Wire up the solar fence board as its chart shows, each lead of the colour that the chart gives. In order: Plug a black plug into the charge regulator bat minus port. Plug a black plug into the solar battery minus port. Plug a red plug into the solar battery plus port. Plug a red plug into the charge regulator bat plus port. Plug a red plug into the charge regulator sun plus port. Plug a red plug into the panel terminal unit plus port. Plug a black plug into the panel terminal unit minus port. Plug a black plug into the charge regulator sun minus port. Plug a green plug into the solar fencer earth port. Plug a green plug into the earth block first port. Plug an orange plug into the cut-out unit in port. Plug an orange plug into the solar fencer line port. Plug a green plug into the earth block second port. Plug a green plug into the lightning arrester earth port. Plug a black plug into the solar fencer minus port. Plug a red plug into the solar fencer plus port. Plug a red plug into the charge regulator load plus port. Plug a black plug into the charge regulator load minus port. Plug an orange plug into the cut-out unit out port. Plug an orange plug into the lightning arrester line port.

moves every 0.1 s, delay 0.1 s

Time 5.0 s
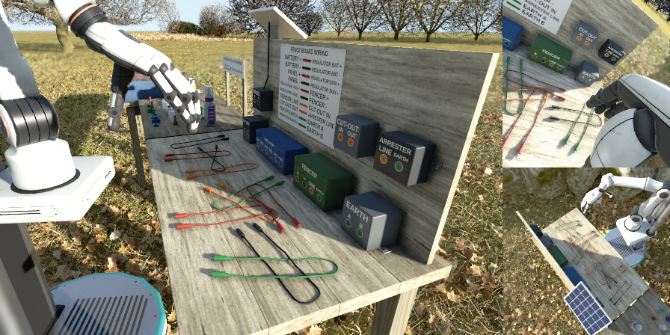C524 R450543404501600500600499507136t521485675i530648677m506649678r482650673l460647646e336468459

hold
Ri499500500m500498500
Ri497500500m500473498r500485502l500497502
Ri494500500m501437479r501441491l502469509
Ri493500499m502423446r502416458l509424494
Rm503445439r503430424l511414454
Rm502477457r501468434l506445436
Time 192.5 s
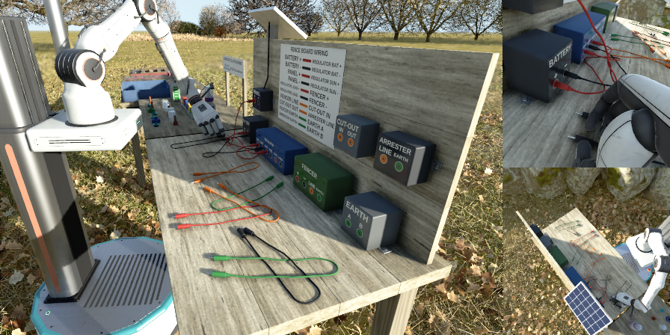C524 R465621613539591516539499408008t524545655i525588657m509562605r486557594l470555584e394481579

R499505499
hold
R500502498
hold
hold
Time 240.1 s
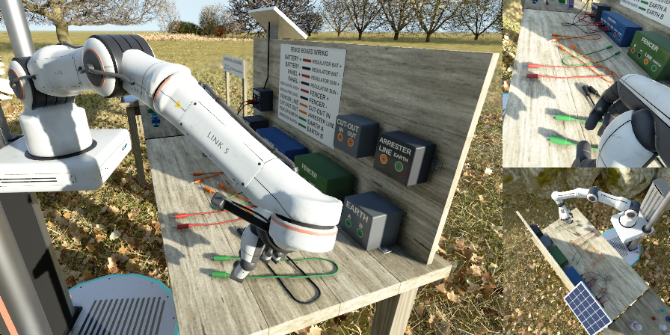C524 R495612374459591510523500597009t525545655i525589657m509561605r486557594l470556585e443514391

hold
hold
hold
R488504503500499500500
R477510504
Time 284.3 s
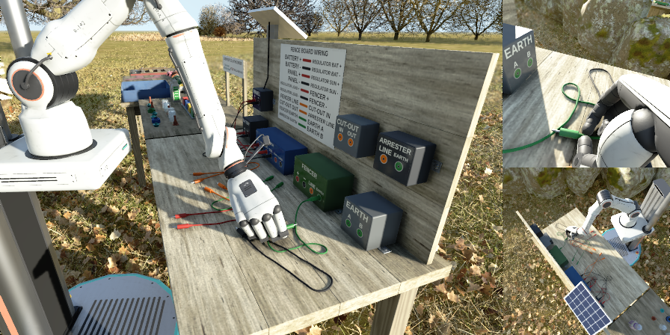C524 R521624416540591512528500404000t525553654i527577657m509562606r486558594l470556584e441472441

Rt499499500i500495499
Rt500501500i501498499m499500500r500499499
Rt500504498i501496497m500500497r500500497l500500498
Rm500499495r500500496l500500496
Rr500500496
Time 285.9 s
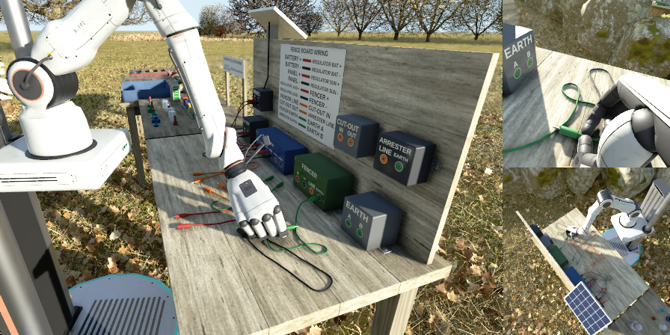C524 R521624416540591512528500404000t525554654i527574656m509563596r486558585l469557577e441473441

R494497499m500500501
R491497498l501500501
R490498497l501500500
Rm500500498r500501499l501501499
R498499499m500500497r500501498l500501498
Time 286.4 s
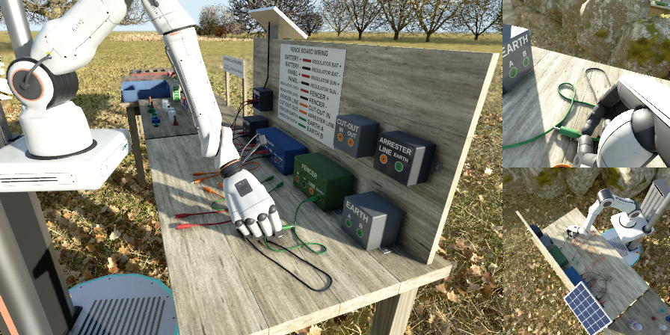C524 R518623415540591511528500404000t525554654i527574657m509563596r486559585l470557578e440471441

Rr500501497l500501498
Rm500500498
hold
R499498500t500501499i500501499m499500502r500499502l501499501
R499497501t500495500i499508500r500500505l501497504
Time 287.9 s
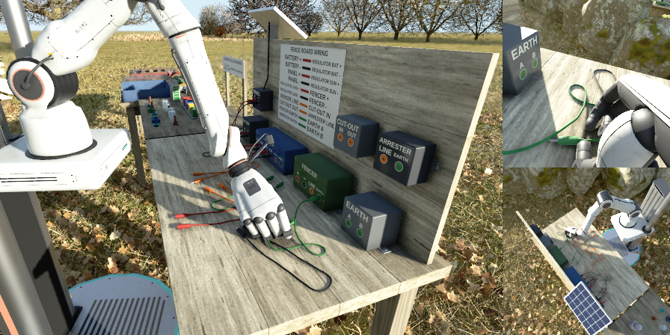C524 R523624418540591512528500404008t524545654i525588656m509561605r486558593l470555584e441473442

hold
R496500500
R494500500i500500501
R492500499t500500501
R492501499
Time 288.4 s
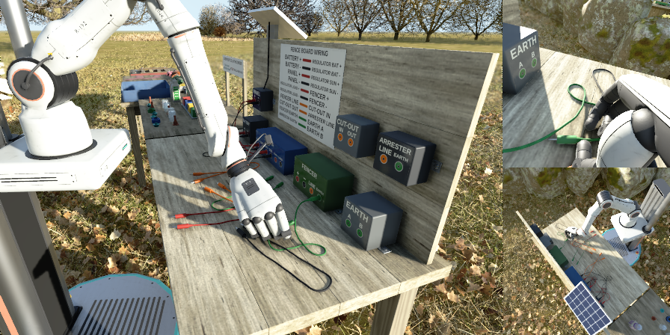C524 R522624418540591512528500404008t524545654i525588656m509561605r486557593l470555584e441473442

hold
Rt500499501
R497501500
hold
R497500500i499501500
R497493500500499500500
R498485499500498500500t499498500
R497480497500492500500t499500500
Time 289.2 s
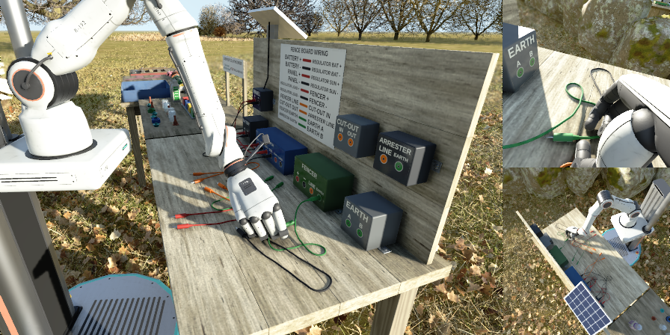C524 R520623418540591512528500404009t525545655i525589657m509562605r486557593l470555584e440472442

R496480496500487500500i500499500
R494482494501485500500
R494484494501486500500
R495490496501489500500t500500499
R497496499500492500500
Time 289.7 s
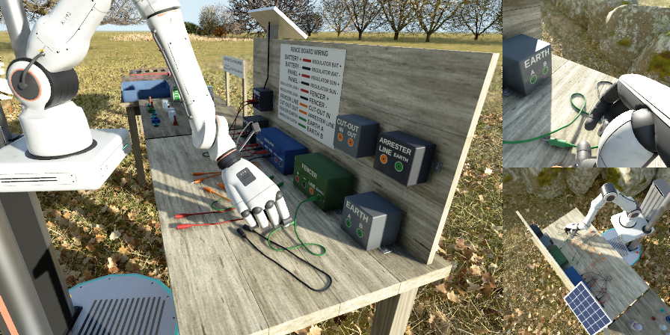C524 R518613416537591520548500412009t524545655i525588657m509562605r486557593l470555584e432463436

hold
hold
hold
R506505506
R513511512
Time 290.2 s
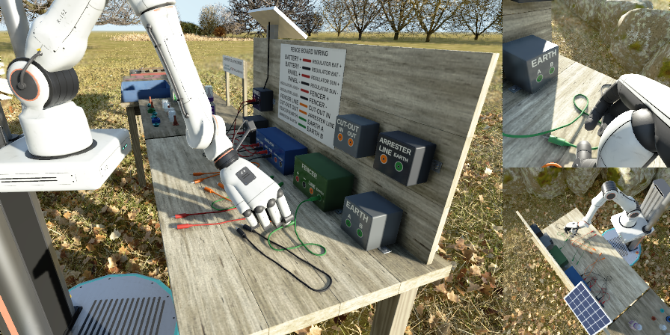C524 R518612416535591522554500416009t524545654i525588657m509562605r486557593l470555584e430462434

R515518514
R512520511500501500500
R507518507
R503513503
R503507503
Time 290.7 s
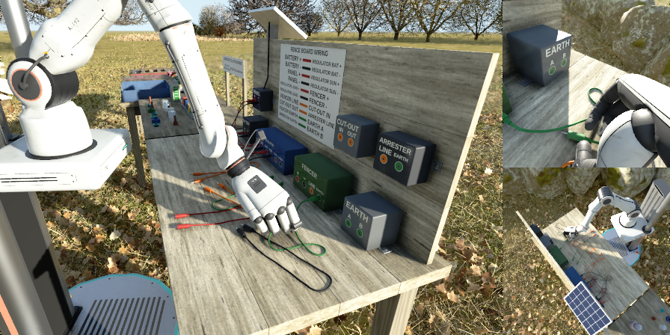C524 R525622421535591522554500416009t524545654i525588657m509562605r486557593l470555584e439471437

R505502505
R505501505
R503502503
R501502501
hold
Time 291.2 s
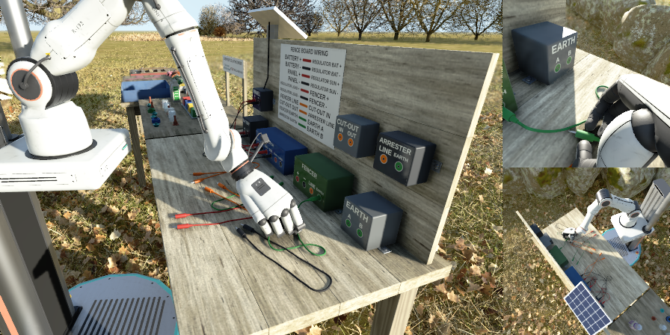C524 R527624423535591522554500416008t524546654i525588656m509562605r486557593l470555584e441473438

hold
Rt500504501i500496501
hold
Ri500495501
Rt500503500i501495500
Ri501495500
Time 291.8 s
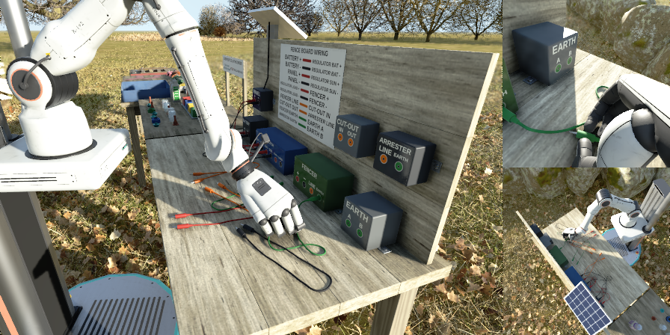C524 R528624423535591522554500416002t525549654i525583657m509562605r486557593l470555584e441473439

Rt500503500i501495500
Rt500503500i500499500
R499501500t500501500i500498499m500500499
Rt500503499i500496498m500500496r500500497l501501497
Rt500505498i501493497m500499495r500500496l501501496
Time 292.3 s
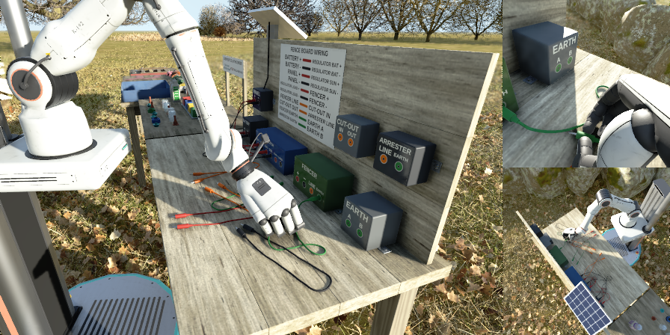C524 R527624424535591522554500416000t525551654i526580657m509562605r486557593l470555584e441473439

Rm500500495r500500496
Rm500500495r500500496l501501496
Rm500500496r500500496
Rm500500496r500501496l501501497
Rm500500496r500501496l500501497
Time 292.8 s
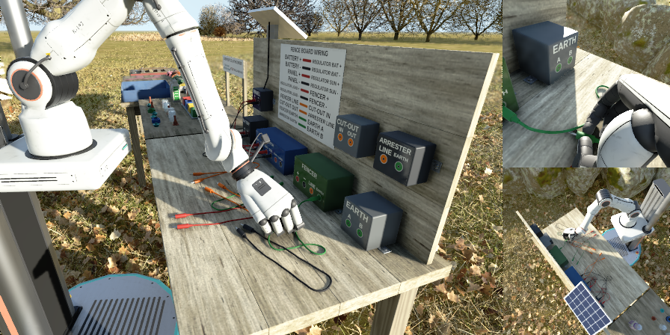C524 R527624424535591522554500416000t525551654i526578656m509561597r486558587l470557578e441473439

R496499498t501511495i502489494m500500496r499501496l500501497
R490497494t502519491i504482489m500501497r499501497
R489493493t502523488i504479487m500501497r499501497l500501498
R494490496t502519491i503483490m500501497r500501497l500501497
R498484494501502500500t502514494i503487493m500501496r500501496l500501497
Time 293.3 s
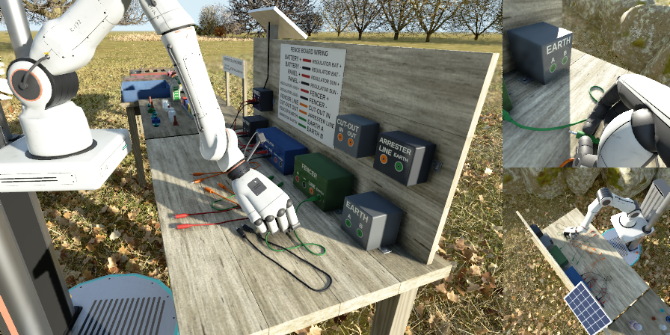C524 R524622422535591522554500416000t525552654i526577656m509563591r486559582l469559574e440471438

R499475485501506500500t501511495i501489495m500501497r500502497
R506474477500509501500t501512494i499488494m500501498
R520484474500510502500m500501500
R531495475501511502500t502515492i502485491r499501500
R534503479501511502500t503517491i504483490m500500501
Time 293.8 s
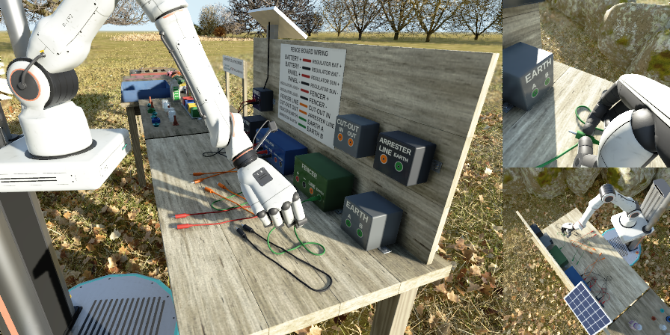C524 R530612411537591519541502409000t524552654i526578657m509564588r486561578l469560572e435466436

R530506485500510501500t503520490i504481488
R522507493500508500500t503522488i505479486
R513506498500505500500t503524486i505477484
R505503500
hold
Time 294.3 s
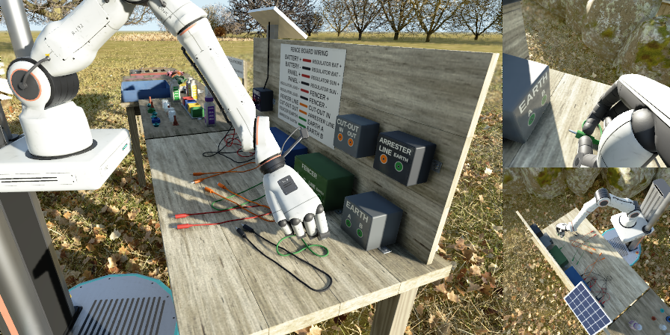C524 R542616406537592515528504404000t525553654i526578657m509564589r485561579l469560572e442475435

R500498500t502520489i504480487m500500499
Rt501516492i503483490m500501498r500502498l500501499
Rt500512494i502487493
Rt501511495i502489494r500501499
R500499501t501511495m500500501r500500501l501499501
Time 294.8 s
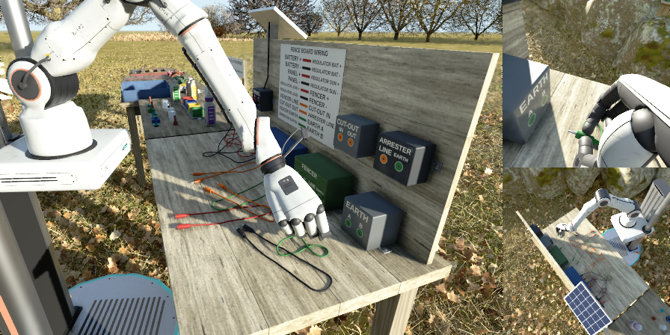C524 R542616406537592515528504404000t524552654i526578657m509565587r486562577l468561571e443475435

R507499502499498502500
R515499503498497504500
R518499504498496504500t501512494i501487492m500499501
R517499505498496504500t501511495i501489493
R518498505t501512494i502487492r500499500
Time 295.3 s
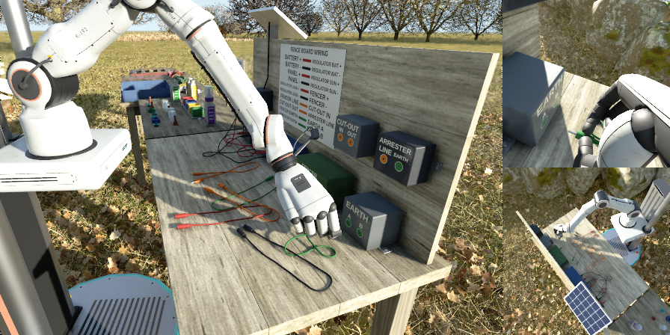C524 R549616407532594514532503405000t524552655i526578657m509564588r486562579l468560572e445478436

R518499506t501511495i503488493
R514499506t501512494i503487492
R510499505t501511495i503488493
R508498503
R505498502
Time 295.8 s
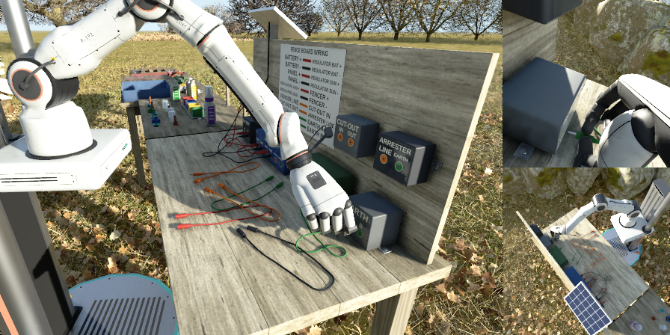C524 R557616410530594514533503406000t524552655i528577657m509564589r486561579l468560572e448483438

R504499501i500489493
R503499501
hold
Rt502512494i503487492
Rt502515493i503485491
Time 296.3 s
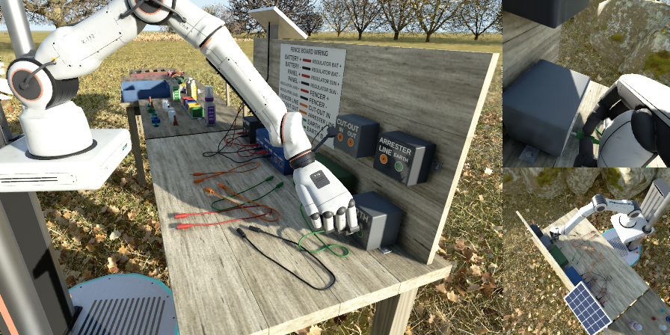C524 R559616411530594514533503406000t523552655i526578657m509564589r486561579l468560572e449485438

R500499500t503517491i504483489
Rt503521489i504479487
R496499498t503523487i505477484
R493498497t504524486
Rt503522488i505478485
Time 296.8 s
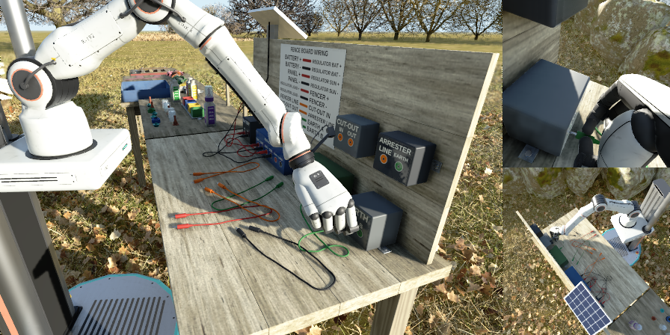C524 R558616410530594514533503406000t523553654i527577657m509564589r486561579l468560572e449484438

Rt502518491i503481488m500501499r499501499l500500499
R499500500t501514493i503485491m500501497r499502498l500501498
Rt501510495i502488493m500501498l500501499
Ri501489493m500500501r500501500l501500500
Rr500499501l501499501
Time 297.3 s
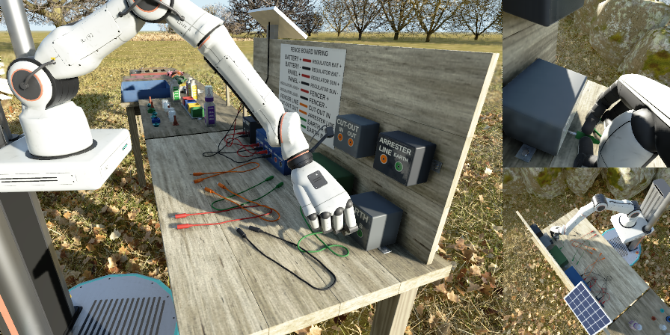C524 R557616410530594514533503406000t523552655i527577657m509565586r485562577l468560570e448483438

R498498501502501496500
R497498502503502492500
R498498502502502494500
R502499502
R503499502
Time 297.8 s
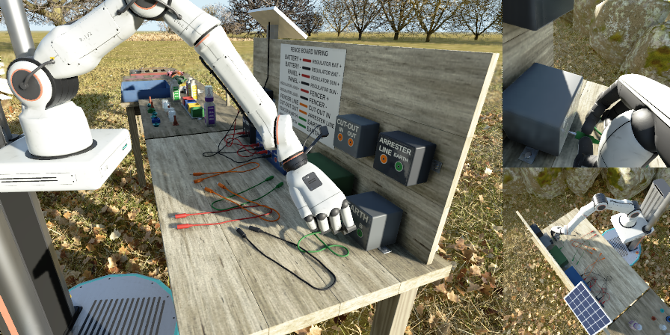C524 R557616411538591515531503405000t524552655i528577657m509565588r485561579l468559571e448482437

R502499501
R502498501t501512494i501487492m500499501l501500501
Rt502515493i502485491r500500501
Rt503517492i503483489
Rt503520490i502481487
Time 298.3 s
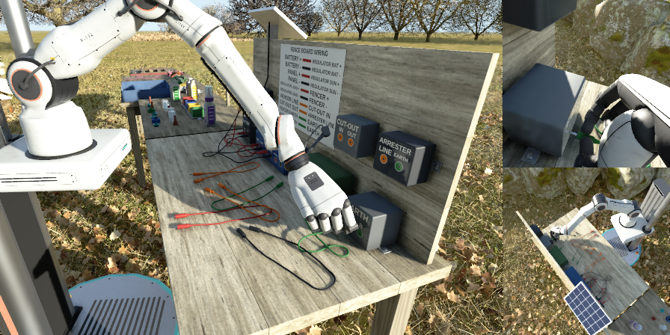C524 R558616411538591515531503405000t522552655i532576656m509564589r485561579l468559572e448483438

Ri498483488
R496499498t505516492i502484489m500501498r500501498l500501499
R493499497t504511495i502487492
R494499498i501489492
Rm500500501l501499500
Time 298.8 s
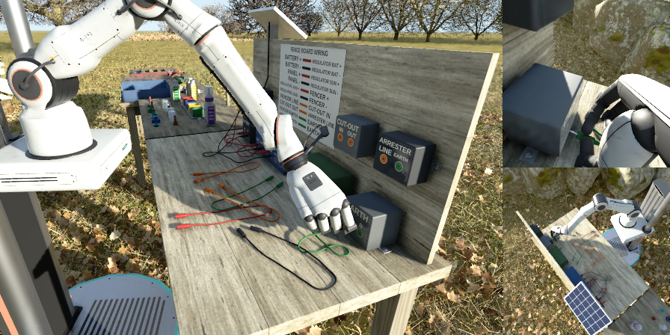C524 R557616410538591515531503405000t522552654i527577657m509565587r486562578l468560571e448482437

Rr500499501l501499501
hold
hold
R502499499499497503500
R506500498497495507500
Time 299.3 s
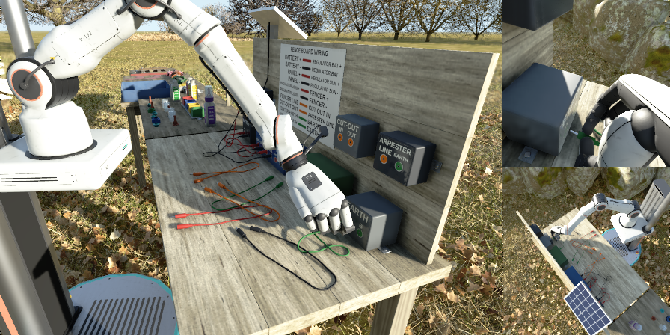C524 R557616410537592515532503405000t522552654i527578657m509565588r486561579l468559572e447482437

R506500499498496506500
R503500501
R502499501t504512495i502487492
R503498502
R503498502t504513494i502486491
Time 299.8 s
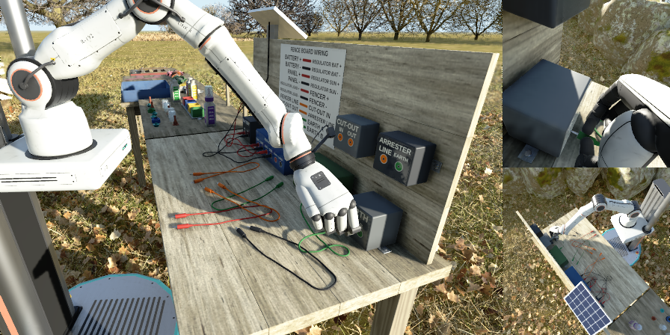C524 R559616410530594515536504407000t522552654i527578657m509565588r486561579l468559572e449484437

Rt504516493i503483489
Rt504518491i504481487
Rt504521490i505479486
Rt505524488i504476483
R498498500
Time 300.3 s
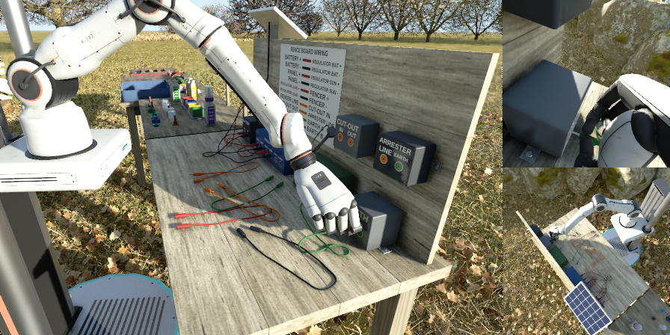C524 R559616410530594515536504407000t523553654i526578657m509565588r486561579l468559572e449485437

R494498498
R494499498t505522488
Rt504518491i505480487m500500499r499501499l501501499
Rt503514493i503484489m500501498r499502497l500501498
R499499500t502510496i503488492m500500498r500501498l500501499
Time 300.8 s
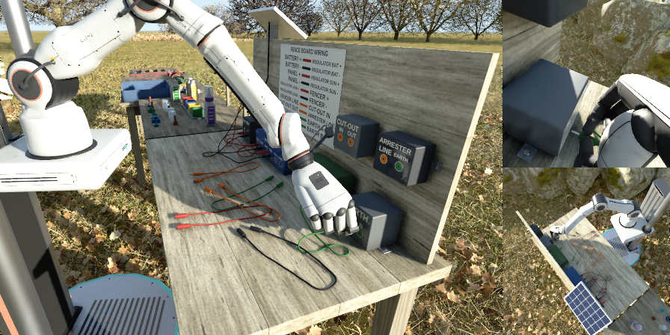C524 R558616410530594515536503407000t523553654i526578657m509565588r485562579l468560571e448484437

Rm500499500
Ri498489493m500499501r500499501l501499501
R502500501500502499500
R506501504501504497500
R507501505
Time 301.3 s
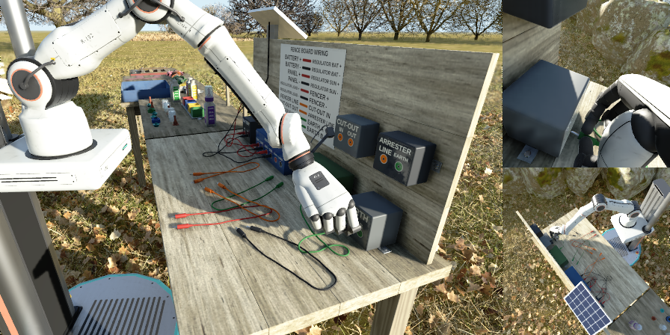C524 R559616410532594515534503406000t523552655i528577657m509564588r486561578l468560571e449484437

R506499503t503511495i501487492m500500501l501500501
R505498501500501499500t504513493i502485490r500500501
R505498502t505516492i502483488
R505498502t506519491i503481487
Rt506521489i501479485
